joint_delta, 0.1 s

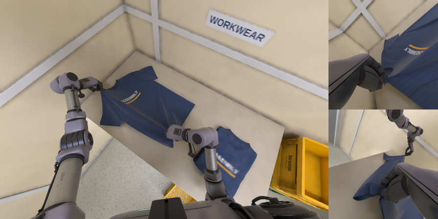R joints -16 -1 128 -144 92 122, 294 -57 132, 3 7 -100, 41 91 7, 0, tips 13 46 121, 21 56 126, 5 58 126, -11 49 122, -29 50 109. L joints 45 21 54 43 -75 -54, 666 399 137, 5 3 -100, -77 64 -2, 0, tips 15 -52 119, 21 -57 124, 5 -56 124, -11 -54 121, -30 -54 109. Torso joints 593. Base. Camera 216 -6 800, 36 -4 -93, -11 -99 0

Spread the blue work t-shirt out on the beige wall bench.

R510553508549485538500t508535478i498474487m500485492r500499500l500500500 L485485547474490527500t507473482i498520491m500509495r500500500l499499500 B500500500
